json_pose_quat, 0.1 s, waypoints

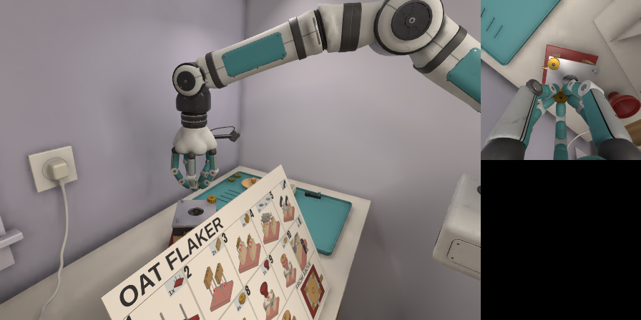R 655 341 961, 1 -2 -100, -9 100 -3, 21, tips 0 -18 146, 17 -5 146, 11 15 146, -11 16 146, -18 -6 146. Base. Camera 166 722 1259, 62 -70 -36, -73 -68 4
{"arm": {"position": [0.655, 0.341, 0.961], "rotation": [0.005, -0.047, 0.999, -0.012], "gripper": 0.021, "thumb": [0.000, -0.018, 0.146], "index": [0.017, -0.005, 0.146], "middle": [0.011, 0.015, 0.146], "ring": [-0.011, 0.016, 0.146], "little": [-0.018, -0.006, 0.146]}, "base": [0.000, 0.000, 0.000]}

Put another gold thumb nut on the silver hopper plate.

{"arm": {"position": [0.646, 0.386, 0.961], "rotation": [-0.001, -0.261, 0.965, -0.023], "gripper": 0.007, "thumb": [0.000, -0.009, 0.142], "index": [0.007, -0.001, 0.140], "middle": [0.003, 0.007, 0.140], "ring": [-0.004, 0.007, 0.140], "little": [-0.007, -0.002, 0.140]}}
